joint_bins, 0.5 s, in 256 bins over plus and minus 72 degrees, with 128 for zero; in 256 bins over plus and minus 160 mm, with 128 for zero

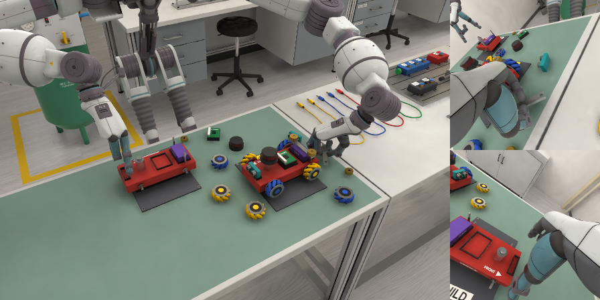R joints 88 83 -75 135 46 -63 62, 565 -333 133, -1 0 -100, 100 0 -1, 85, tips 22 -14 152, 21 129 153, 9 54 93. L joints 99 38 -86 61 117 -88 -107, 773 261 19, -1 0 -100, 58 81 0, 1, tips 24 -42 133, 27 -71 135, 9 -56 79. Torso joints 452. Base. Camera 1369 -455 780, -67 38 -64, 50 86 -1

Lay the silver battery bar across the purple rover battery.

128 128 128 128 128 128 128 183 128 128 128 128 128 128 128 128 128 138 135 130 152 132 131 154 1 128 128 128 128 128 128 128 128 128 128 128 128 128
